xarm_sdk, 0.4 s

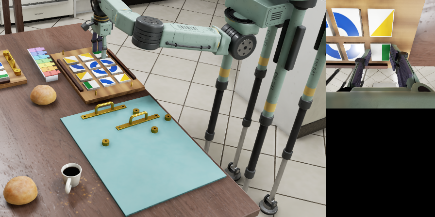R 546 -442 38, 0 0 -100, -5 -100 0, 49. Base. Camera 1369 1023 986, -51 -63 -59, -82 57 11
arm.set_servo_cartesian([546.5, -442.2, 38.3, -179.9, 0.2, -2.9])
arm.set_gripper_position(348)
base.move(0.0, 0.0, 0.0)

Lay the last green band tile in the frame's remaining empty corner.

arm.set_servo_cartesian([546.4, -442.2, 37.2, -180.0, 0.0, -2.9])
arm.set_gripper_position(454)
base.move(-0.2, 0.1, 0.0)
